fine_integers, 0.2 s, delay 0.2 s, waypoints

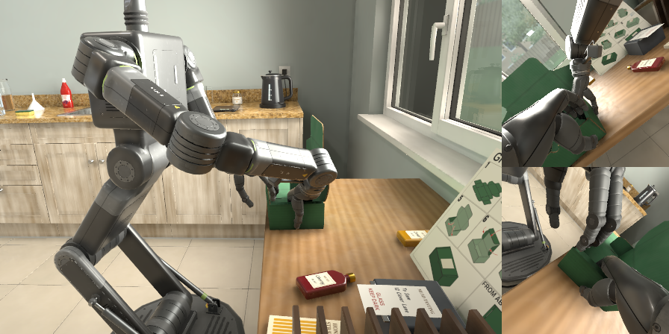R 452 -79 779, -1 0 -100, -40 92 0, 3, tips 15 47 122, 19 65 125, 4 63 124, -13 60 121, -28 81 110. L 354 -91 854, 37 0 -93, -93 -1 -37, 51, tips 15 -14 124, 21 -80 126, 4 -80 126, -13 -80 122, -27 -82 110. Base. Camera 524 -955 1216, -21 93 -29, 98 21 -3
45150,-7936,77911,6440,-30698,-21,255,1544,4655,12207,1918,6538,12545,399,6281,12381,-1260,5997,12072,-2791,8116,10962,35446,-9092,85430,-20225,20055,-3863,5104,1501,-1391,12423,2068,-7991,12587,415,-7998,12566,-1260,-8014,12163,-2703,-8234,10961,0,0,0

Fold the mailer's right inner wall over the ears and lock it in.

45111,-7975,77921,6400,-30730,63,0,1874,7947,10018,2034,4304,11649,436,5224,11928,-1211,5601,11924,-2787,8110,10962,36479,-9323,85160,-20417,20226,-3605,5101,1559,-1328,12437,2071,-7927,12587,412,-7975,12565,-1245,-8048,12120,-2708,-8248,10959,0,67,-2
